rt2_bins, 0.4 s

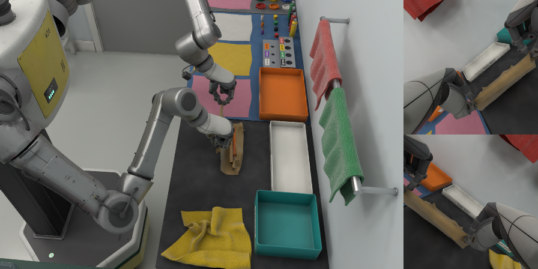R 606 -37 118, 2 0 -100, 100 4 2, 0, tips 17 43 134, 18 58 135, 7 49 68, -11 46 60. L 609 154 119, 2 0 -100, -99 12 -2, 0, tips 17 -43 132, 18 -58 133, 7 -49 67, -11 -46 60. Base. Camera 608 -766 1036, -5 64 -77, 100 7 0

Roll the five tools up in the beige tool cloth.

0 114 128 121 128 128 128 255 128 128 128 128 128 128 128 128 128 128 128 128 114 128 121 128 128 128 254 128 128 128 128 128 128 128 128 128 128 128 128 128 128 128
